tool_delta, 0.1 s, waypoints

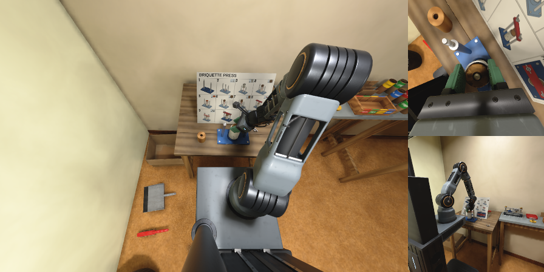R 168 646 407, -49 84 23, 43 0 90, 46. Base. Head 0 62. Camera 1593, 0 88 47, 100 0 0

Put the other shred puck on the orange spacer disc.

R500500500499500500512 B500500500 E500499
